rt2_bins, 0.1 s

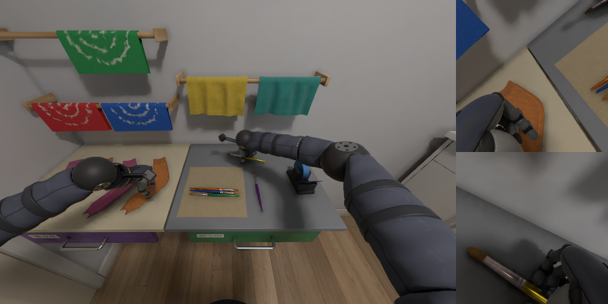R 718 -86 796, 0 0 -100, 94 -33 0, 13, tips 18 27 106, 18 67 108, 6 43 74, -10 40 66, -21 39 60. L 467 271 878, 0 0 -100, -100 0 0, 7, tips 15 -31 124, 15 -63 126, 6 -43 74, -10 -40 66, -21 -39 59. Base. Head 0 39. Camera 136 0 1316, 78 0 -63, 0 -100 0

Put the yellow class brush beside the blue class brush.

0 128 128 128 128 128 128 233 128 132 128 128 124 128 128 128 128 128 128 128 128 128 128 128 128 128 128 128 128 237 128 128 128 128 128 128 128 128 128 128 128 128 128 128 128 128 128 128 128 128
